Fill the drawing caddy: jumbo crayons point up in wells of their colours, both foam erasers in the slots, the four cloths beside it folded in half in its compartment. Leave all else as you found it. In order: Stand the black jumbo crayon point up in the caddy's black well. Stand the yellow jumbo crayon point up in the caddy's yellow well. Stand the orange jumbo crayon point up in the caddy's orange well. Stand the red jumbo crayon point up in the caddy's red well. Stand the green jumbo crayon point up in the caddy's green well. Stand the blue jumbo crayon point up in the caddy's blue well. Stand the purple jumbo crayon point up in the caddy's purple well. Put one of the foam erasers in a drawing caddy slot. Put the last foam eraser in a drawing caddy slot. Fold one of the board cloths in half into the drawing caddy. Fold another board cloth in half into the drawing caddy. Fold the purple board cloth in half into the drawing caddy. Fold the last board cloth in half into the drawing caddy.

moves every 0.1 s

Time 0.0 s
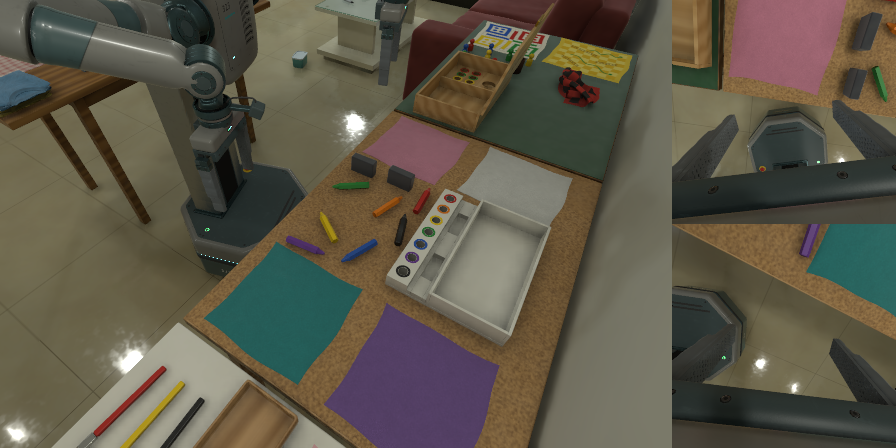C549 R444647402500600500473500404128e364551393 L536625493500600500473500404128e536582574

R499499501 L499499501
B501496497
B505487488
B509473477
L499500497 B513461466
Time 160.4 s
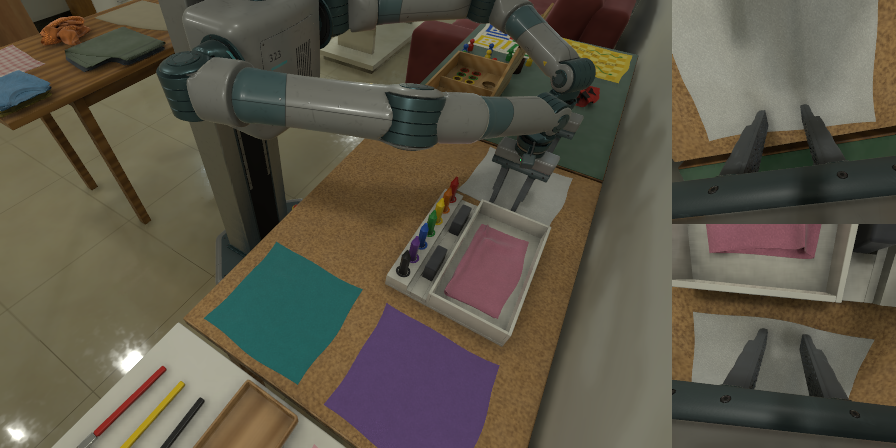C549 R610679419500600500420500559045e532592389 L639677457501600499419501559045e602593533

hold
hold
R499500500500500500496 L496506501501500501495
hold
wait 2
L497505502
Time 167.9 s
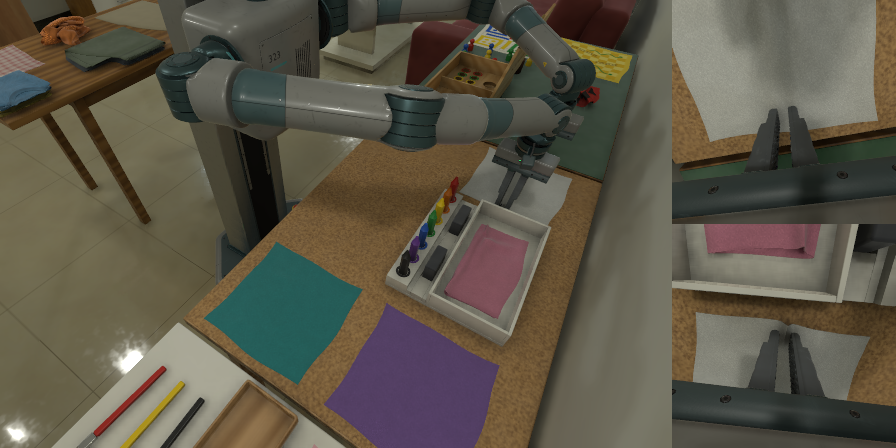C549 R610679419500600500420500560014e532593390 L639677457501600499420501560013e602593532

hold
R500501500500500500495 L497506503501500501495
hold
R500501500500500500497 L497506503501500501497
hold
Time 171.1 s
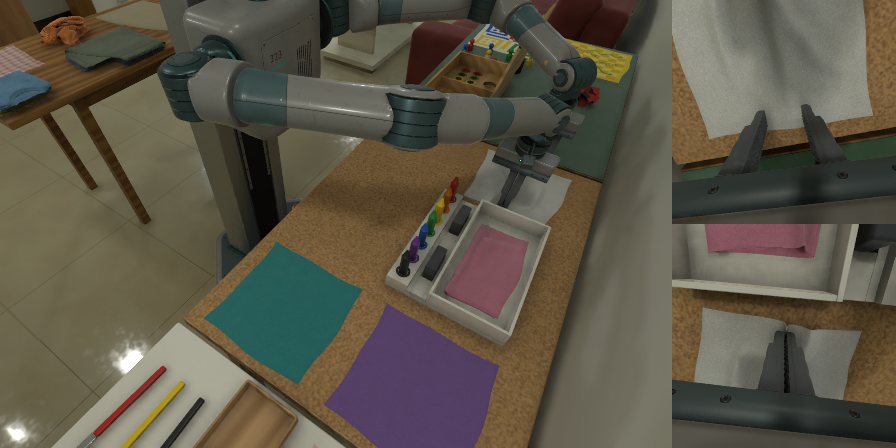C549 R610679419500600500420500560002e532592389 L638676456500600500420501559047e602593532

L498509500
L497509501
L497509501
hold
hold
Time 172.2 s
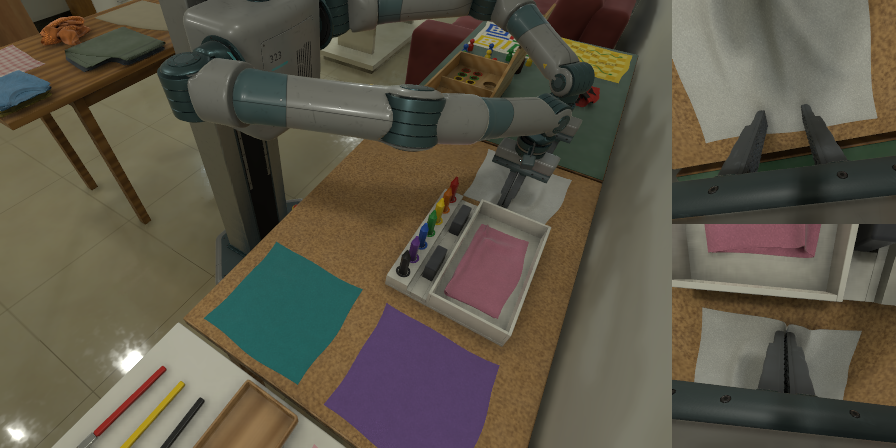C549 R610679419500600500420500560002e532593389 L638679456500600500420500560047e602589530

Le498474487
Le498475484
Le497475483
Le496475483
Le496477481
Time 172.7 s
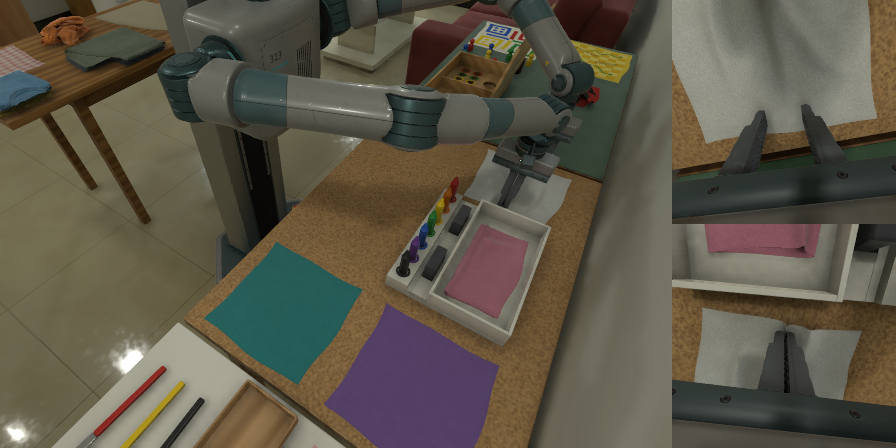C549 R610679419500600500420500560002e532593389 L638679456500600500420500560047e601576525

Le496481483
hold
hold
hold
hold
hold
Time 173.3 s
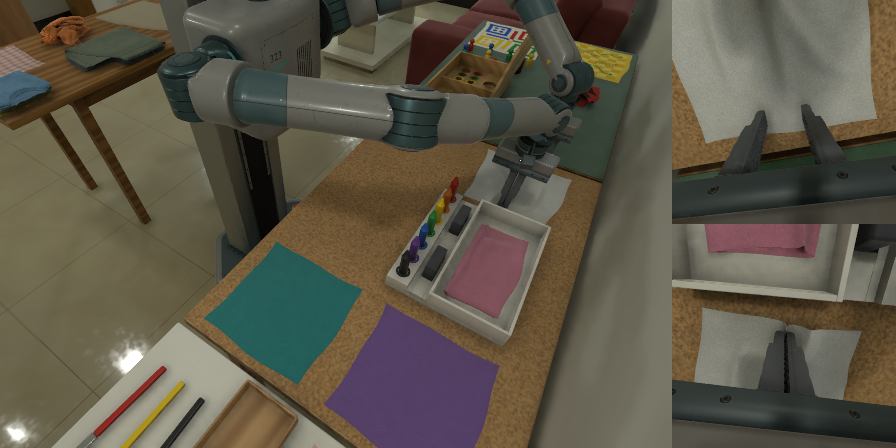C549 R610679419500600500420500560002e532593389 L638679456500600500420500560047e599571521

L498501500500500500497e502508500
Le503512502
L498502500500500500497
hold
hold
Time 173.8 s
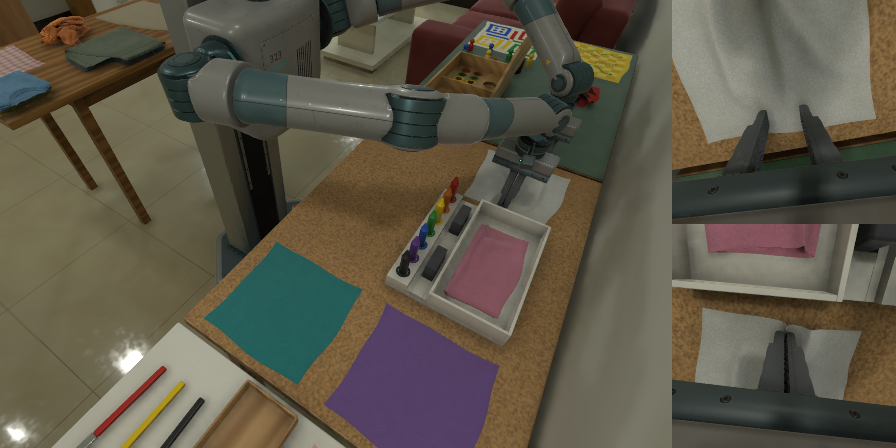C549 R610679419500600500420500560002e532593389 L638679456500600500420500560042e600572522

hold
L499501500500500500497
Le502509501
L499502500500500500495
Le503513503
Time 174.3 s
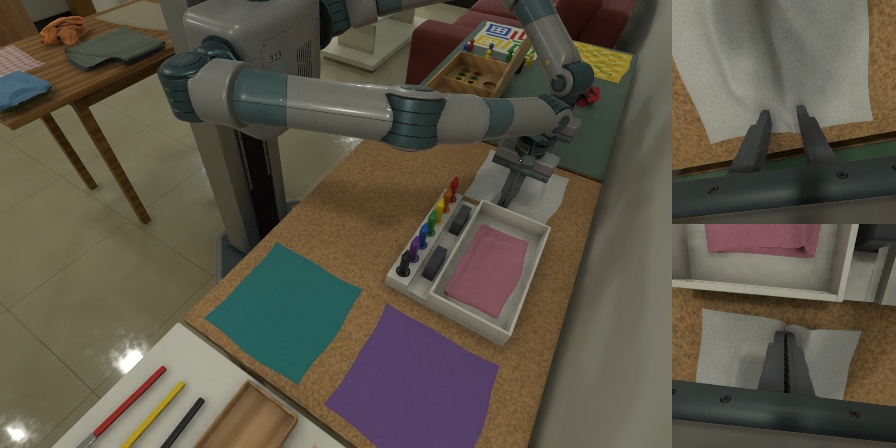C549 R610679419500600500420500560002e532593389 L638679456500600500420500560035e600574523

hold
hold
Le502509500
hold
L499502500500500500495
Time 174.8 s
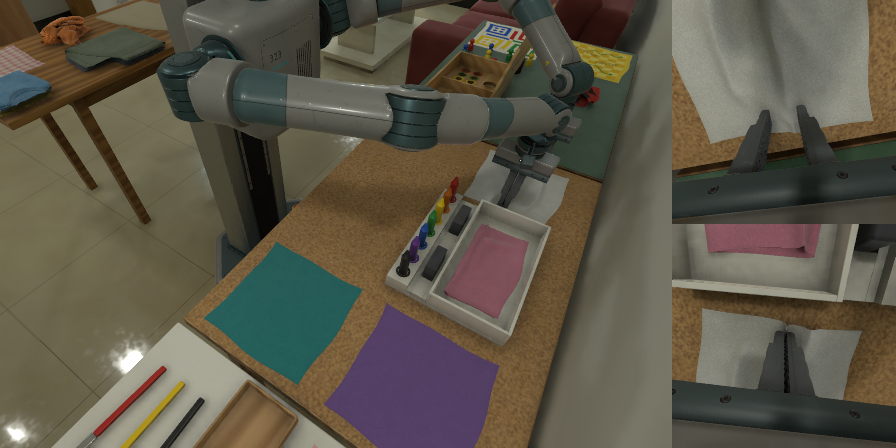C549 R610679419500600500420500560002e532593389 L638679456500600500420500560035e601576524

hold
Le502510500
hold
hold
hold
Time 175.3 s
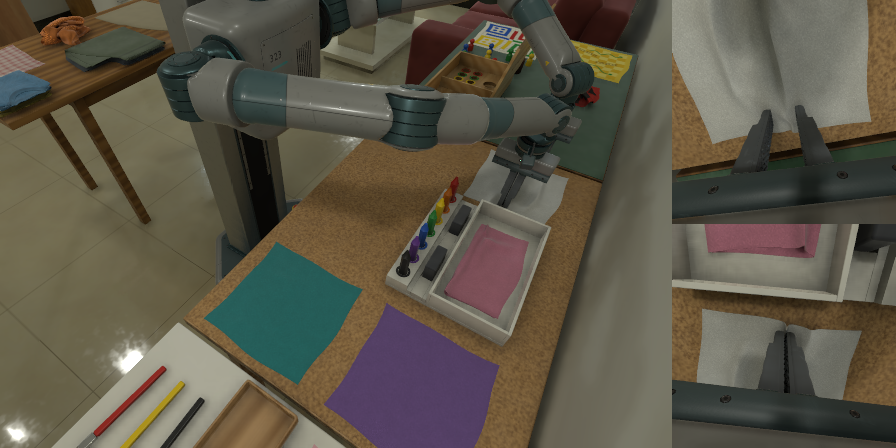C549 R610679419500600500420500560002e532593389 L638679456500600500420500560031e601577525

hold
L498502500500500500495
hold
Le501508501
L499502500500500500497
hold
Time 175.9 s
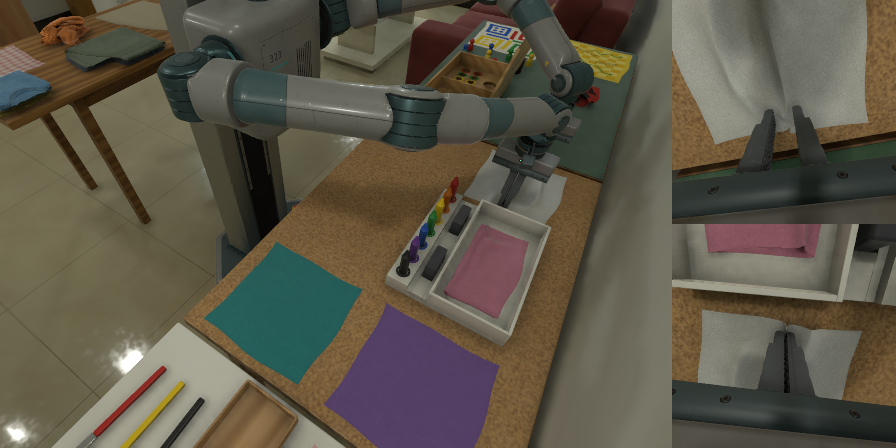C549 R610679419500600500420500560002e532593389 L638679456500600500420500560024e601578526

hold
hold
L499502500500500500497
hold
L499502500500500500494
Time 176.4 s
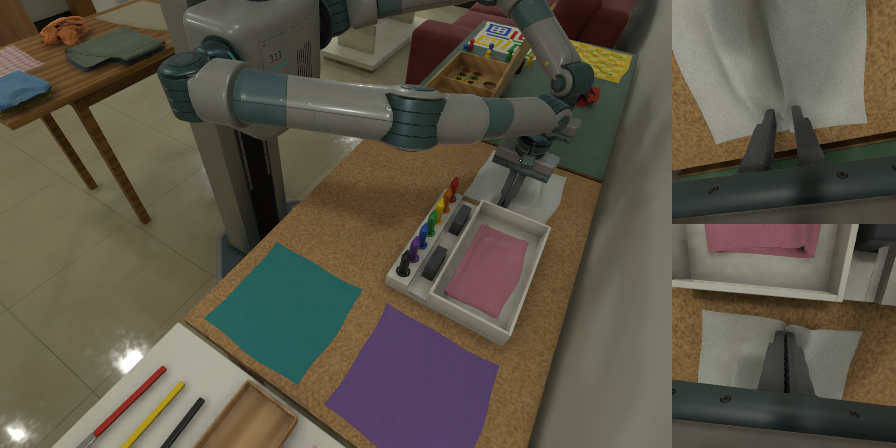C549 R610679419500600500420500560002e532593389 L638679456500600500420500560022e601578526

hold
L499503500500500500493
hold
L499502500500500500496
hold
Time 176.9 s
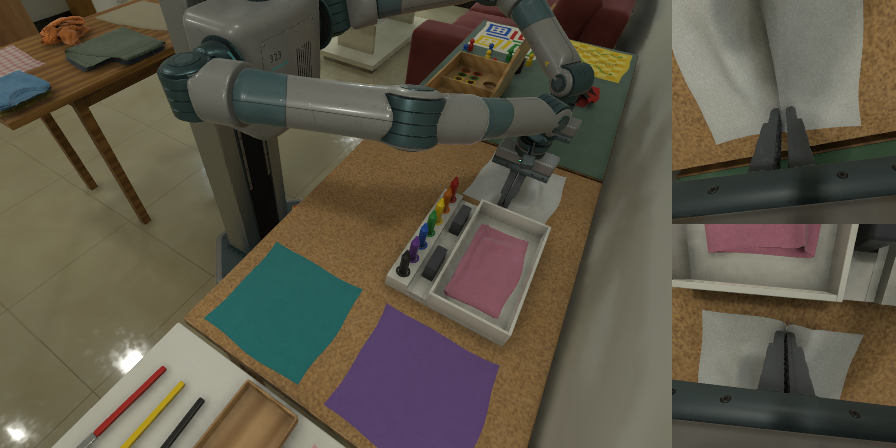C549 R610679419500600500420500560002e532593389 L638679456500600501420500560008e601578525

hold
hold
R499500500 L499501500500500500497
R499499500 L499500500
R499498500 L499499500500500500497
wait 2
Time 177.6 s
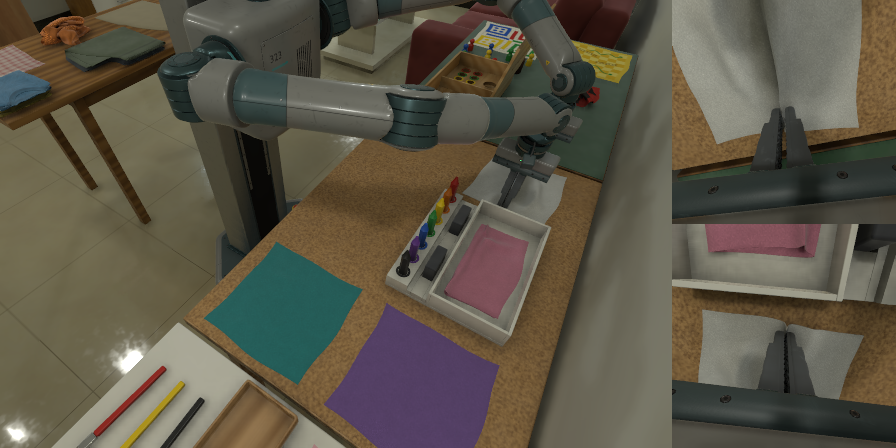C549 R610679419500600500420500560002e532593390 L638678456500600500420500560006e601578526

L499501500500499500497
hold
hold
L500503500500500499500
L500503500500500499497
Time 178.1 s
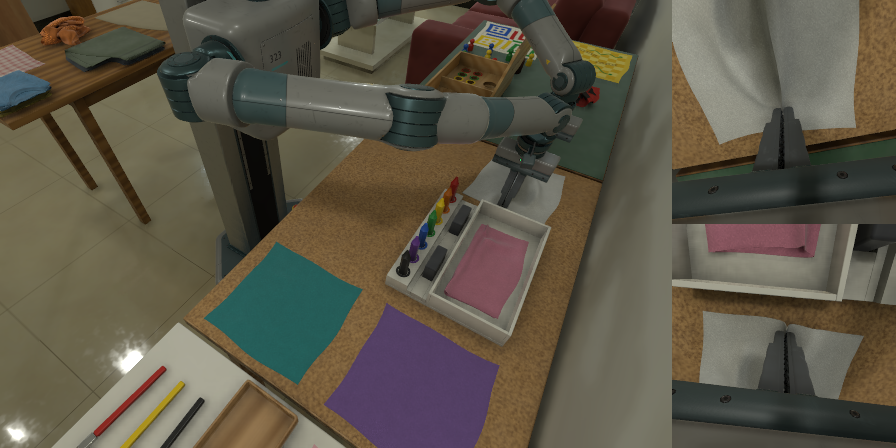C549 R610678419500600500420500560002e532593390 L638678456499600500420499560002e601578526

hold
hold
R499487499 L500493500
R499474499 L500481500
R498458499 L500464500
R497448499e498469503 L498450500
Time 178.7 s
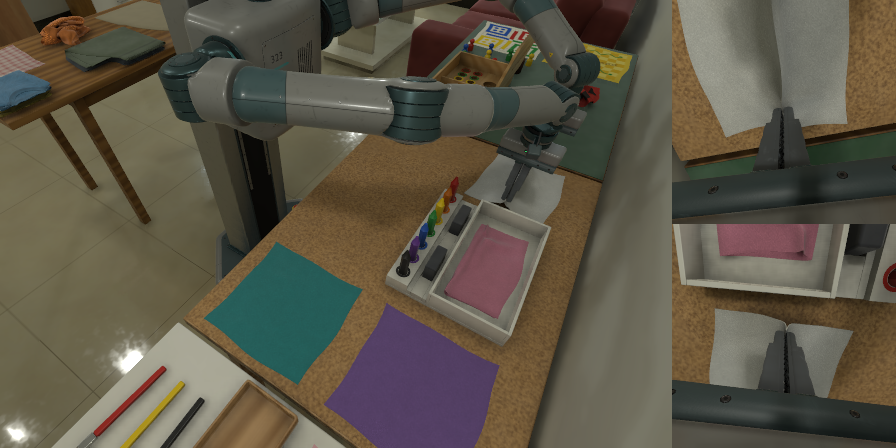C549 R610670419500600500420500560002e532588389 L638671456500600500420500560002e600575527

R497443498e497468504 L497443498
R497442495 L497442495500500500500
R495445489500499500500 L496444489
R494447481 L494447482500499500500
R492450473500498500500 L491450474
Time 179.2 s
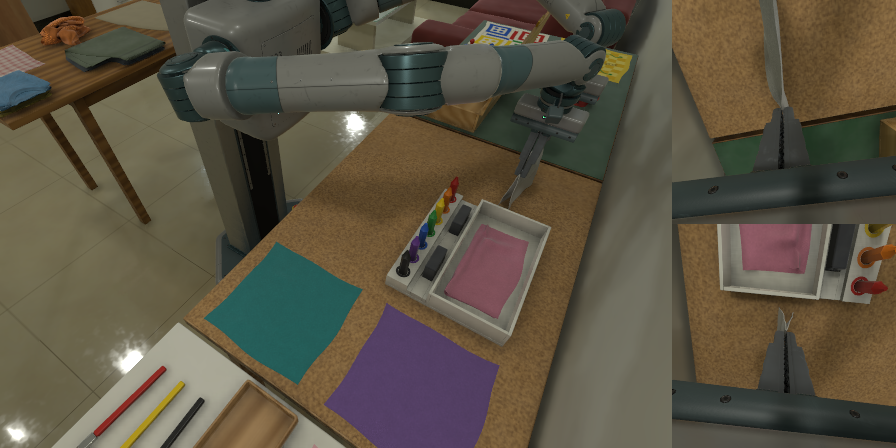C549 R609646415501600500419501559002e529574387 L637648452500600500419500559002e598565527

R490454466 L488454468
R487461460500498501500 L485460462501498500500
R485467456 L483467458
R482477452 L481476454500498500500
R480485449500499500500 L479485451e492492454
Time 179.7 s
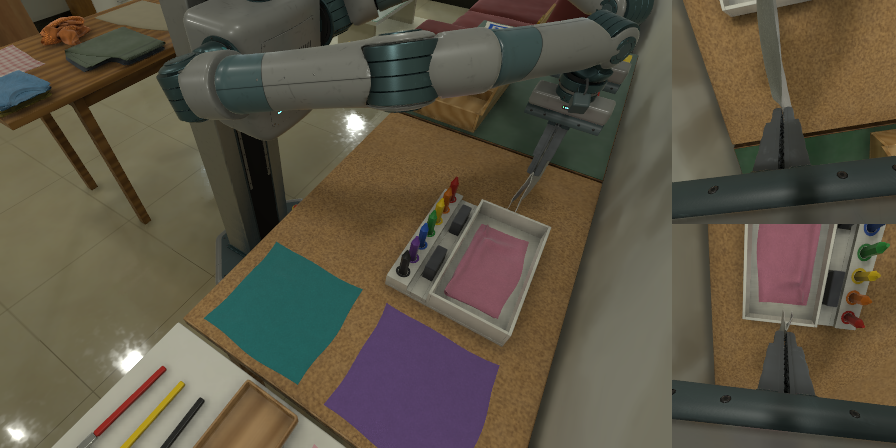C549 R604632397500600500418500557002e522565377 L631633435500600500418500557002e595557513

R478491447500498500500 L477491449500498500500e491496453
R478494447 L476494448e491500449
R478495446 L476495448e489502451
R478496447499499500500 L476496448499499499500
R477497447499498500500 L476498448
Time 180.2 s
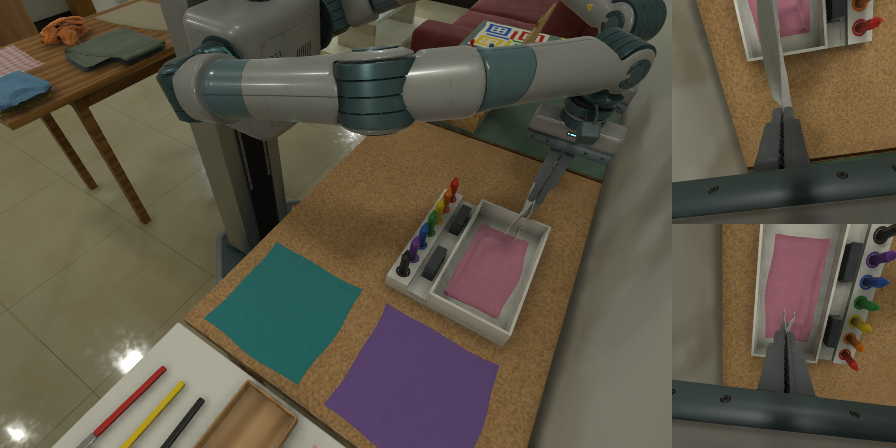C549 R596630374500600500417500556002e512563361 L622631413500600500417500556002e591555494

R477499447 L476499448500498500500
R477502447 L476502448500499500500
R478506448 L477505449
R479508452 L478508452
R480508457 L480509458
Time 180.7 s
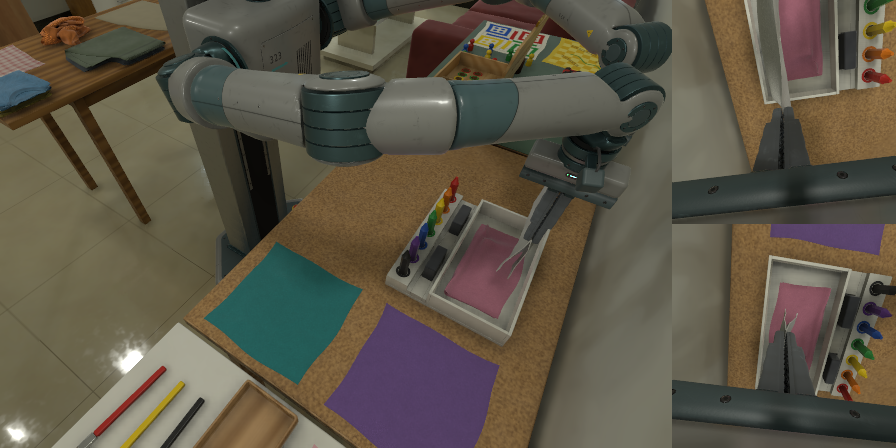C549 R587632352500600500416500555002e502565348 L613633391500600501416500555002e584559473

R484507466e488507486 L484508466
R487506475e492505491 L488506475
R492504486 L493503486
R496501494
L499500500
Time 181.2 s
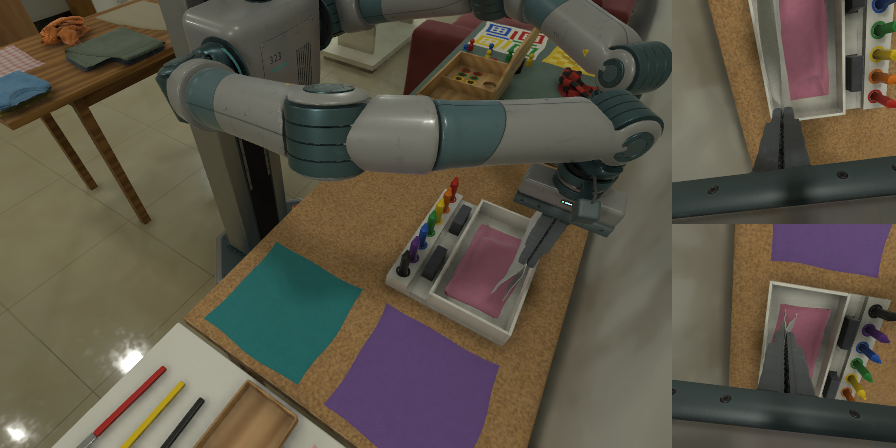C549 R583634343500600500416500555002e498566343 L609635382500600500416500555002e579563462

hold
hold
hold
hold
R500499502 L499499503
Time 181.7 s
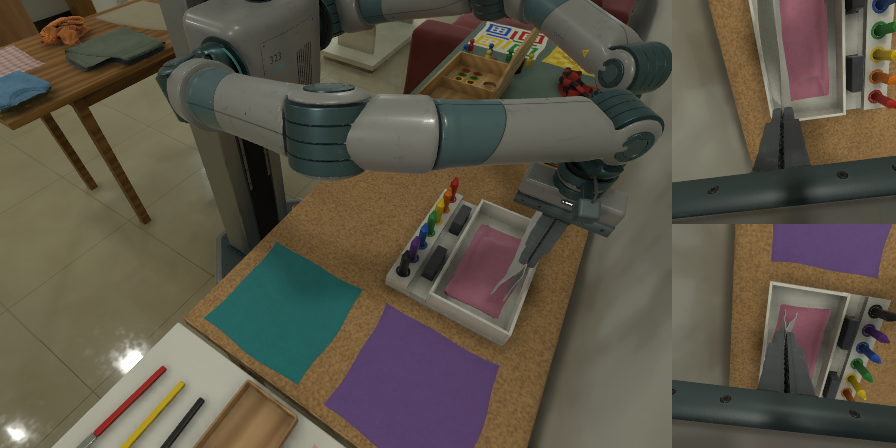C549 R583634343500600500416500555002e498566343 L609635382500600500416500555002e579564462

hold
L500498503
hold
hold
hold
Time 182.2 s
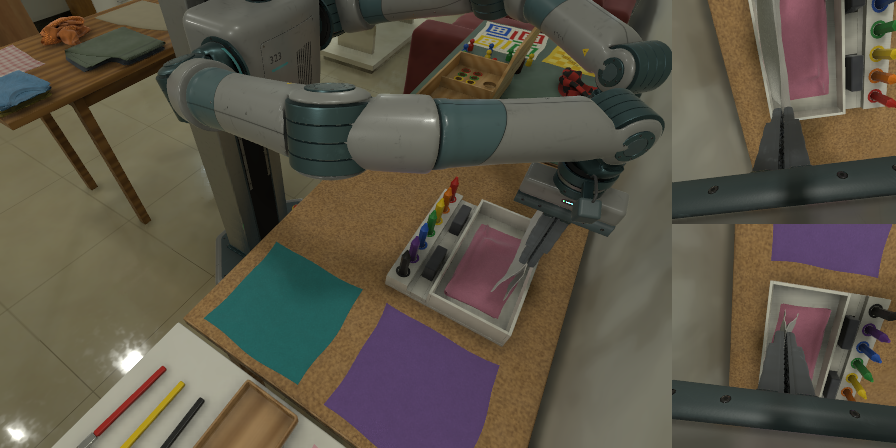C549 R584634344500600500416500555002e498566344 L609635382500600500416500555002e579563462

hold
hold
hold
R502505498 L502506499
R504511496499500499500 L504513496499500499500
R505517494499500498500 L505519495499500498500
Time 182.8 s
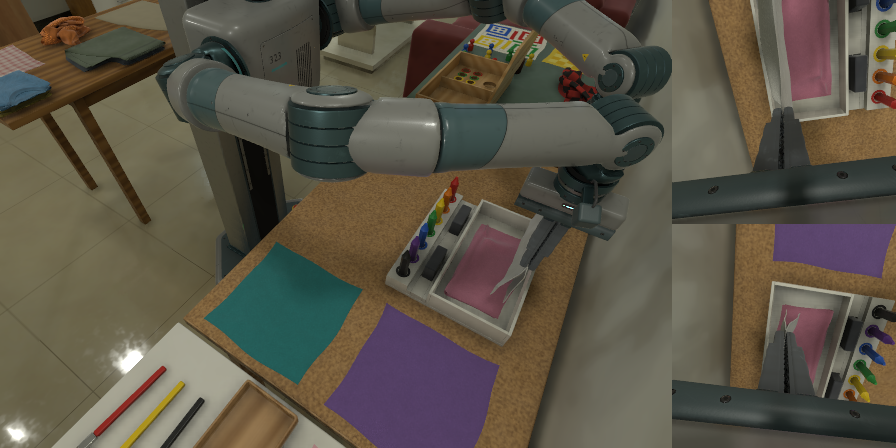C549 R585636343501600499416501555002e498568344 L610638381501600500416501555002e579565462

R505518495498500498500 L505519495499500497500
R505518496498500497500 L504518496498500497500
R505516497 L505517497498500497500
R507515495498500497500 L508515496498500497500
R510513494498500497500 L511513494498500498500
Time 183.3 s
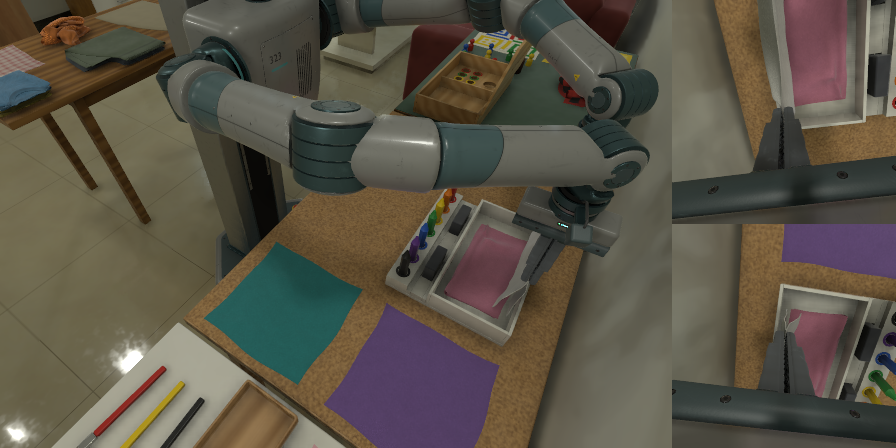C549 R588644340504600497416505555002e499572343 L613646379505600498416505555002e580569461

R510510493 L510510494498500498500
R508509495498500498500 L508509496498500498500
R504508498499500498500 L504508499499500497500
R501507501499500498500 L501507501499500498500
R497507503 L497507503
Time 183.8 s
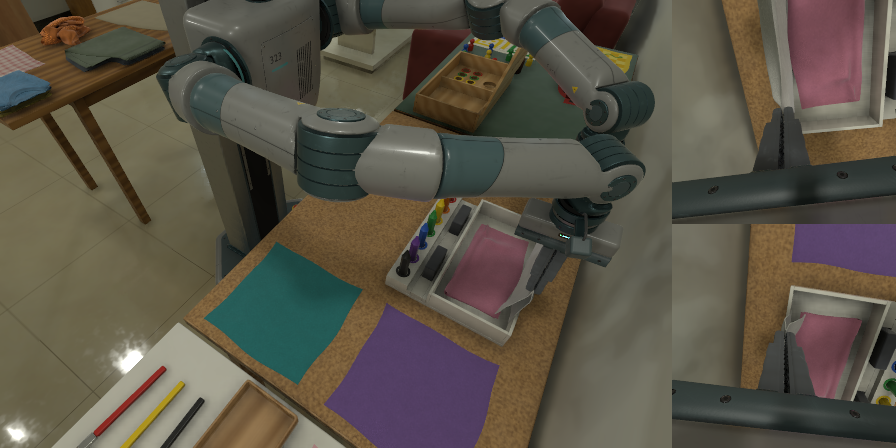C549 R590648339507600496417508555002e500575343 L616650377507600496417508555002e580572459

R493507505 L494507505
R489506508 L489506508
R485505510 L485505511
R482506512 L482506513
R480507513 L482507514
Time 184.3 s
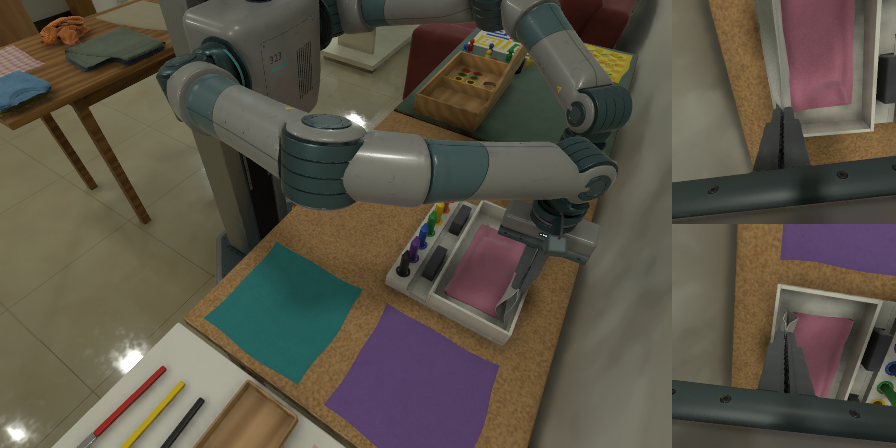C549 R585652342508600495417509555002e496574339 L611653380508600495417509555002e582570464

R480510514500500500500 L481510513
R481512513 L482511513
R481514513e489501492 L482513513500500500500
R480515513499500499500 L482513513499500499500
R481515513 L482514513499500499500
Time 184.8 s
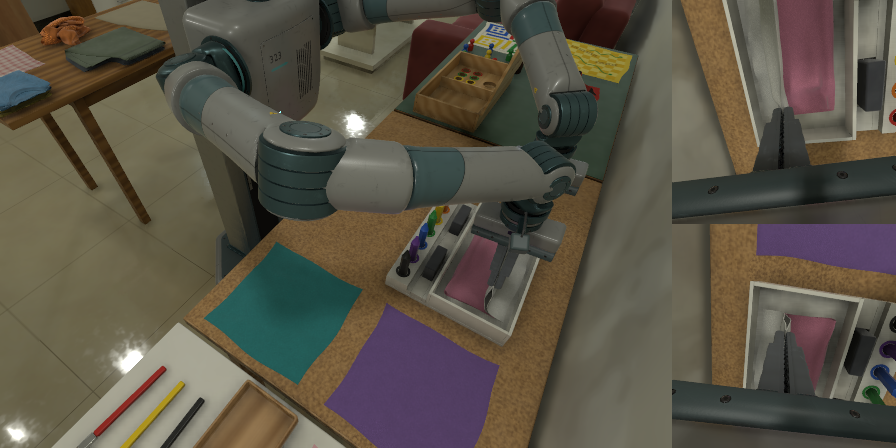C549 R577657347508599494417510555002e490574335 L603658385509600495417510555002e585567469

R481516513499500498500 L482515513499500498500
R482517512499500498500 L483516512499500498500
R483517511499500498500 L484516511
R484517511499500498500 L485515511499500498500e500497503
R486516511499500498500 L487515510498500498500
